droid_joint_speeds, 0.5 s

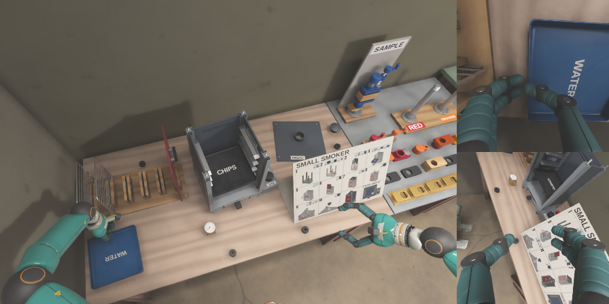R joints 72 95 -64 119 126 -37 12, 454 -208 287, 32 68 -66, 89 4 46, 60, tips 0 -39 146, 12 38 146, -12 38 147. L joints 68 91 -100 76 -66 50 -163, 364 607 36, -3 -1 -100, -89 -46 3, 0, tips 0 -6 137, 12 -23 145, -12 -23 146. Torso joints 472. Base. Camera 169 118 1109, 50 6 -86, 14 -99 1

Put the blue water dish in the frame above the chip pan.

[0.00, 0.00, 0.00, 0.00, 0.00, 0.00, 0.00, 0.53, 0.000, 0.000, 0.000, 0.000, 0.000, 0.000, 0.000, 0.000, 0.000, 0.01, -0.01, 0.01, -0.03, 0.01, 0.03, -0.01, 0.86, 0.000, 0.045, 0.016, 0.000, 0.014, 0.002, 0.000, 0.014, 0.002, 0.000, 0.000, 0.000, 0.000]
